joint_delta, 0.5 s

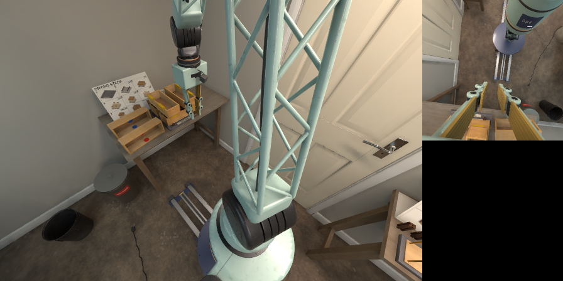R joints 21 14 129 0 38 -20, 516 -185 350, 0 0 -100, 1 100 0, 32. Torso joints 185. Base. Camera 36 156 811, 47 -45 -76, -69 -72 0

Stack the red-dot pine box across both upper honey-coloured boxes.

R448484531510409516497 B500500500
